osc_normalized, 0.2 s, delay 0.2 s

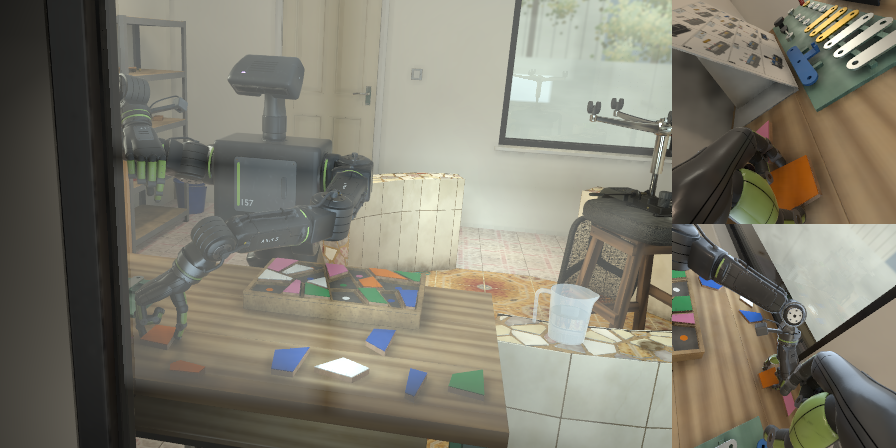R 444 -136 244, 0 0 -100, 75 66 0, 24, tips 16 20 125, 15 73 126, 7 43 74, -10 41 66, -22 39 59. L 605 -51 17, 0 -1 -100, -14 99 -1, 33, tips 15 -14 125, 15 -80 126, 6 -44 74, -10 -40 66, -21 -39 59. Base. Camera 1626 455 559, -95 -17 -28, -19 98 5

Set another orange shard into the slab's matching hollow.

[0.000, 0.000, 0.000, 0.000, 0.000, 0.000, 0.51, 0.000, 0.000, 0.000, 0.000, 0.000, 0.000, 0.000, 0.000, 0.000, 0.000, 0.000, 0.000, 0.000, 0.000, 0.000, -0.014, 0.010, 0.042, 0.002, 0.002, 0.042, 0.67, 0.005, -0.062, -0.012, 0.006, 0.055, -0.007, 0.003, -0.002, -0.016, 0.000, 0.000, -0.017, -0.001, 0.000, -0.010, 0.000, 0.000, 0.000]
